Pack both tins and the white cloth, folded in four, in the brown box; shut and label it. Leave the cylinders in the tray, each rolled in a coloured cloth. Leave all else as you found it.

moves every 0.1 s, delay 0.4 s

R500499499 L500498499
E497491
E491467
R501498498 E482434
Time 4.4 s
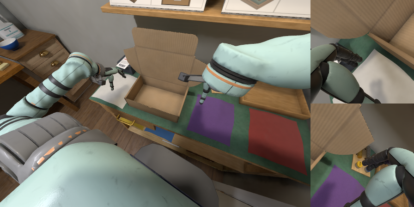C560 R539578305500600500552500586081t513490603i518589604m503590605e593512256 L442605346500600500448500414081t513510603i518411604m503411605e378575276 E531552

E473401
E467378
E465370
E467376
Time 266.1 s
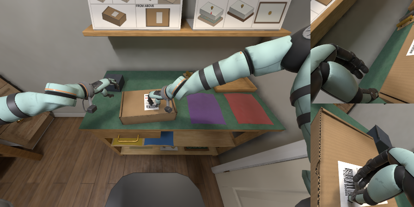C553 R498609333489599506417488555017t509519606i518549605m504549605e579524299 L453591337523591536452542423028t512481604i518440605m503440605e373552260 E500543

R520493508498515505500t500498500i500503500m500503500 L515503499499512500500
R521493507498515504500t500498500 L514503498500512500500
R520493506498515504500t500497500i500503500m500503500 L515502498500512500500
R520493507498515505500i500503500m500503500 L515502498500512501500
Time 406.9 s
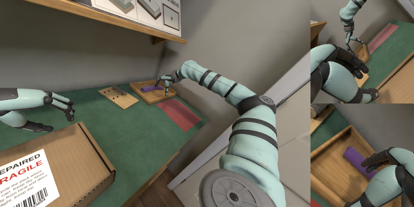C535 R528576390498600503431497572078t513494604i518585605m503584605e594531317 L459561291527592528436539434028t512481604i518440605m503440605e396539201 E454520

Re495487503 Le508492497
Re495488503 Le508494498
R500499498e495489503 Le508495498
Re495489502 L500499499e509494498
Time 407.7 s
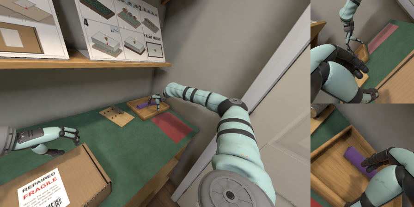C531 R514601401498600502429497570078t513494604i518585605m503584605e580543330 L447587302527592529437539433028t512481604i518440605m503440605e393556207 E454520

R500497499e493492501 Le510495499
Re493492501 Le510494499
Re494495500 Le508495500
Re495497500 L500498499e506497500
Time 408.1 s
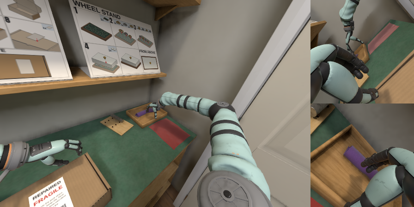C529 R508613406498600502429497570078t513494604i518585605m503584605e573550336 L442598306526592529438539432028t512481604i518440605m503440605e392564210 E454520

Re496498500 L500497499e505498500
R500496499 Le504498500
hold
hold
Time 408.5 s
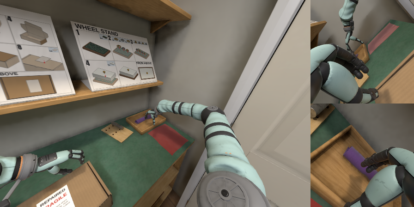C527 R503622410498600502428497570078t513494604i518585605m503584605e566557340 L438608310526592529438539432028t512481604i518440605m503440605e391571212 E454520

R500497498
hold
hold
hold
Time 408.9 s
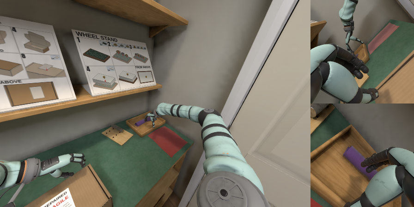C527 R502625411498600502428497570078t513494604i518585605m503584605e565559341 L436610311526592529438539432028t512481604i518440605m503440605e391574213 E454520

E511505
E537518
E571536
E602551
E620560
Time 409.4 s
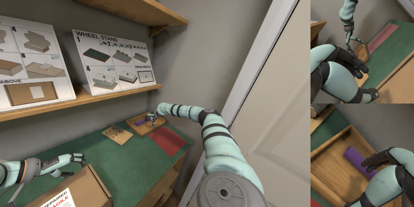C527 R502624411498600502428497570078t513494604i518585605m503584605e565558341 L437610311526592529438539432028t512481604i518440605m503440605e391573213 E454520

E622561
E607554
E578539
hold
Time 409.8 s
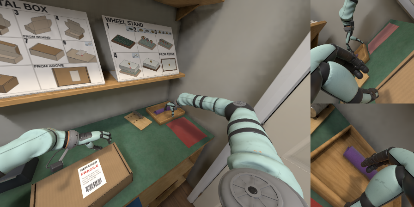C538 R560620402499600503454497589078t513494604i518585605m503584605e597554315 L466606327534592519420539455028t512481604i518440605m503440605e392569249 E473529

hold
hold
hold
hold
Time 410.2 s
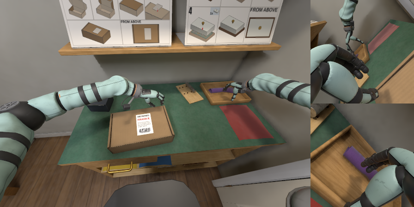C552 R628615362500600503496497600078t513494604i518585605m503584605e626549268 L511601335539592503408539493028t512481604i518440605m503440605e411564295 E498542

hold
hold
R498498493t500499500m500501500
R497499486t500498500i500501500m500502500
R497500480500501500500
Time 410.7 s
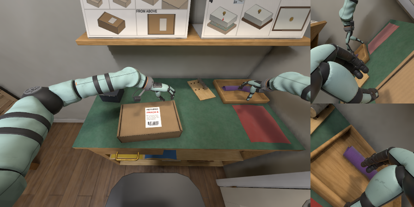C553 R633615358500600503500497600078t513494604i518585605m503584605e627549263 L516601335539592501408539497028t512481604i518440605m503440605e414564299 E500543

R496501475500501501500t500498500i500502500m500503500
R495501473500501501500
R495502474t500498499i500502499m500503500
R496502474500501500500
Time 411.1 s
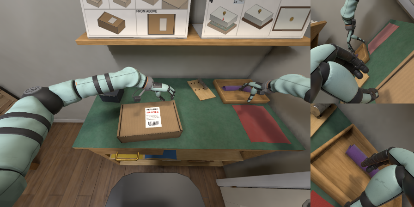C553 R633616353501600503501497600081t513492604i518586605m503586605e629546259 L516601335539592501408539497028t512481604i518440605m503440605e414564299 E500543

R496503474t500498500i500504499
R495504475499501501500
R495506475
R496508476
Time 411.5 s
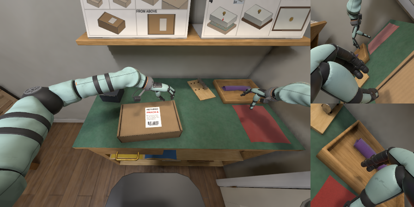C553 R632617341500600504502496600081t513490603i518585606m503589605e631542250 L516601335539592501408539497028t512481604i518440605m503440605e414564299 E500543

R496510477
R496512479
R496514481
R497515485
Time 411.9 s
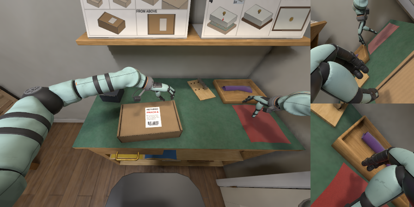C553 R630621331500600503503497600081t513489603i518588605m503589605e633538244 L516601335539592501408539497028t512481604i518440605m503440605e414564299 E500543

R497515489
R498513493
R498509496
R498504498
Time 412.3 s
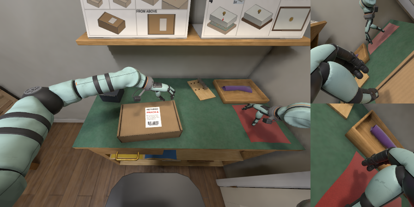C553 R629627323500600503503497600081t513489603i518588605m503589605e633538241 L516601335539592502408539497028t512481604i518440605m503440605e414564299 E500543

R499500499
hold
hold
hold
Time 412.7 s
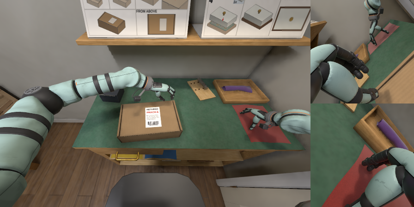C553 R629632321499600503503497600081t513489603i518588605m503589605e633540242 L516601335539592501408539497028t512481604i518440605m503440605e414564299 E500543

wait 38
R498499499
R498500499
hold
R499499499
hold
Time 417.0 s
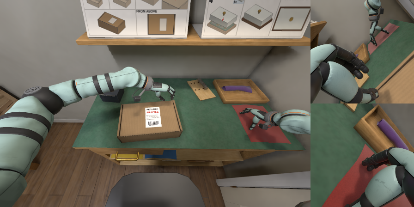C553 R629632322499600503503497600081t513489603i518588605m503589605e633540242 L516601335539592502408539497028t512481604i518440605m503440605e414564299 E500543

R499499498
R499500498
R496499499
R492499499
R489499499
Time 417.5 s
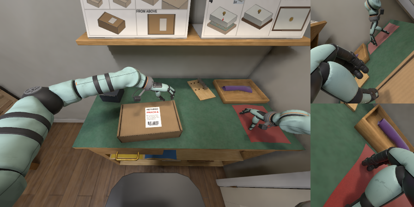C553 R629633322499600503503498600081t513489603i518588605m503589605e633541242 L516601335539592502408539497028t512481604i518440605m503440605e414564299 E500543

R488499499
R486500498
R485500498
R484500498
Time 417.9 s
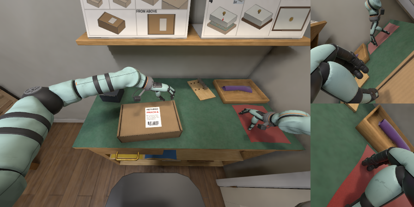C553 R627633321500600502503498600081t513489603i518588605m503589605e633541242 L516601335539592502408539497028t512481604i518440605m503440605e414564299 E500543

R484501498500499500500
R483501499
R483500498m501500500
R483500498
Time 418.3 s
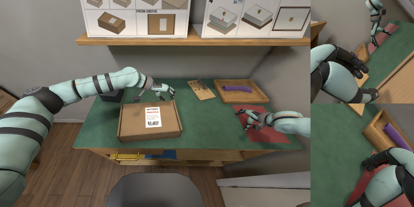C553 R621634321500600503503497600081t512489603i518588605m503589605e634543242 L516601335539592502408539497028t512481604i518440605m503440605e414564299 E500543

R484500499t502501501
R484500499m502499501
R485500498t503501501
R487500498
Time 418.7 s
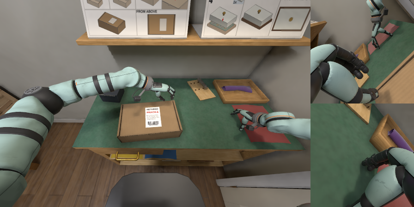C553 R615634321500600503503497600081t511489603i518588605m502590605e634544243 L516601335539592502408539497028t512481604i518440605m503440605e414564299 E500543

R489501498t504501501m502498501
R492501499
Rm502497501
hold
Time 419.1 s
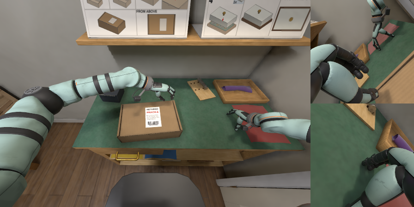C553 R609634321500600503503497600081t511489603i518588605m503591605e634546243 L516601335539592502408539497028t512481604i518440605m503440605e414564299 E500543

hold
R500496498
R503492498t503502501m502497501
R510491500m500499500
